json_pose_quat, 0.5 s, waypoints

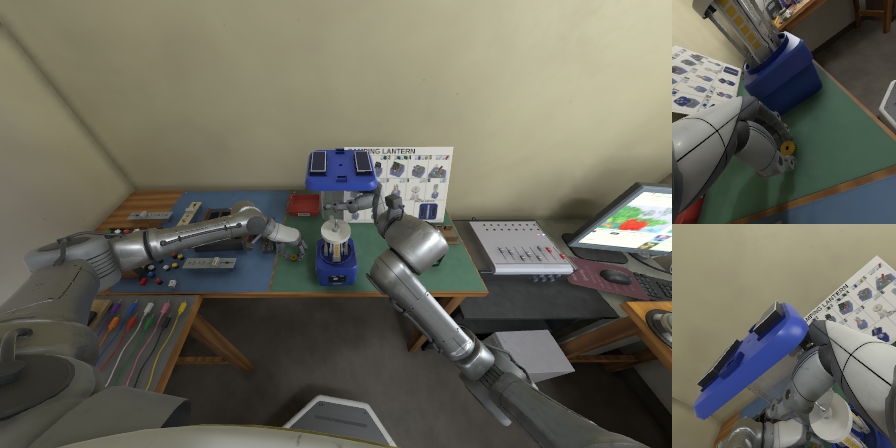R 561 66 345, 29 94 -20, 96 -29 0, 88, tips 10 0 134, 25 104 136, 7 104 136, -11 105 132. L 585 230 18, 1 -1 -100, -26 97 -1, 20, tips 15 -32 134, 26 -70 135, 7 -67 135, -11 -46 60. Base. Head 8 46. Camera 135 14 680, 69 9 -72, 14 -99 0
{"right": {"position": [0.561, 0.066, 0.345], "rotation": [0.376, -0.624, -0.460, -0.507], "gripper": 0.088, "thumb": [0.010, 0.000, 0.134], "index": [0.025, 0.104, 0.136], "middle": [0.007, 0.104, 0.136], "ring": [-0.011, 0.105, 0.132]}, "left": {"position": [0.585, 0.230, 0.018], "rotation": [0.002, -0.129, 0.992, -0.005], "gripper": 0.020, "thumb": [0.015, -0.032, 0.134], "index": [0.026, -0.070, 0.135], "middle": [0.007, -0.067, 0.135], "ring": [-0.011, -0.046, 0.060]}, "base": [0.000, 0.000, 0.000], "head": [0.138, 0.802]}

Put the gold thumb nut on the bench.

{"right": {"position": [0.554, -0.021, 0.294], "gripper": 0.073, "thumb": [0.006, 0.025, 0.134], "index": [0.024, 0.097, 0.137], "middle": [0.007, 0.095, 0.136], "ring": [-0.011, 0.101, 0.132]}, "left": {"position": [0.584, 0.229, 0.020], "gripper": 0.038, "thumb": [0.014, -0.023, 0.134], "index": [0.026, -0.078, 0.135], "middle": [0.007, -0.078, 0.135], "ring": [-0.011, -0.045, 0.066]}}
